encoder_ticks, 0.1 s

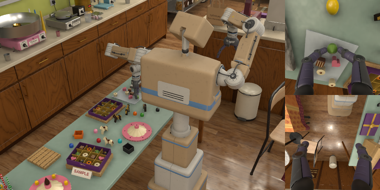R joints 138 7 -112 82 -84 49 68, 385 -139 426, 0 0 -100, 0 100 0, 126, tips 0 -74 146, 0 74 147. L joints 58 78 -93 105 -58 -14 133, 247 481 31, 0 0 -100, -94 -35 0, 26, tips 0 21 146, 0 -22 147. Torso joints 630. Base. Camera -1415 -617 1298, 71 45 -54, 52 -85 -3
3616,2129,768,2979,1091,2600,2817,126,0,-74,146,0,74,147,2712,2935,990,3237,1390,1885,3562,26,0,21,146,0,-22,147,630,0,0,2048

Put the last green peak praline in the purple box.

3616,2130,769,2981,1091,2600,2818,126,0,-74,146,0,74,147,2752,2980,1022,3303,1315,1899,3594,10,0,16,144,0,-15,145,630,0,0,2048
